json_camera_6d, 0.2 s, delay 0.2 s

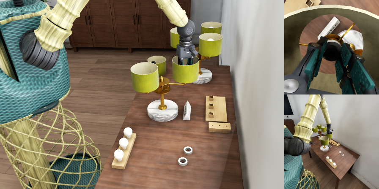R 227 -123 1392, 7 84 53, -97 18 -15, 28. Base. Camera 937, -7 -84 -53
{"arm": {"position": [0.227, -0.123, 1.392], "rotation": [0.227, 0.505, -0.833, -0.971, 0.183, -0.154], "gripper": 0.028}, "base": [0.000, 0.000, 0.000]}

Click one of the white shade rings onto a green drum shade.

{"arm": {"position": [0.227, -0.126, 1.390], "rotation": [0.227, 0.504, -0.833, -0.971, 0.185, -0.153], "gripper": 0.052}, "base": [0.000, 0.000, 0.000]}
